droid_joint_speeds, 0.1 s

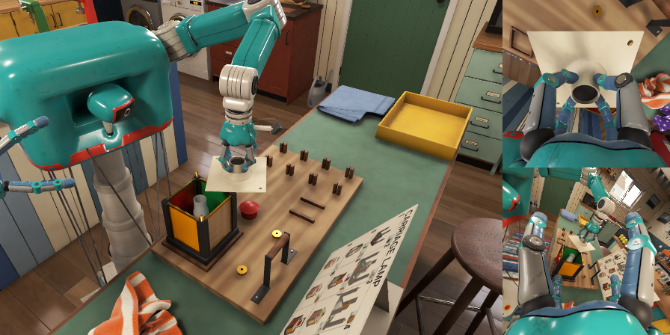R joints 35 45 5 103 128 -80 62, 416 -215 1273, -4 100 -7, 97 2 -26, 126, tips 0 -73 123, 72 0 123, 0 72 123, -72 0 123. L joints 107 50 -99 95 -67 73 60, 471 161 1103, -1 -1 -100, 100 0 -1, 35, tips 0 22 122, 24 0 122, 0 -27 123, -24 0 123. Torso joints 531. Camera 1014 -299 1628, -59 54 -60, 67 74 2

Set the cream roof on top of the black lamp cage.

[0.00, 0.00, 0.00, 0.00, 0.00, 0.00, 0.00, 0.00, 0.000, 0.000, 0.000, 0.000, 0.000, 0.000, 0.000, 0.000, 0.000, 0.000, 0.000, 0.000, 0.10, -0.40, 0.27, 0.07, 0.00, 0.08, -0.51, 0.83, 0.000, 0.000, 0.000, 0.000, 0.000, 0.000, 0.000, 0.000, 0.000, 0.000, 0.000, 0.000, 0.000]
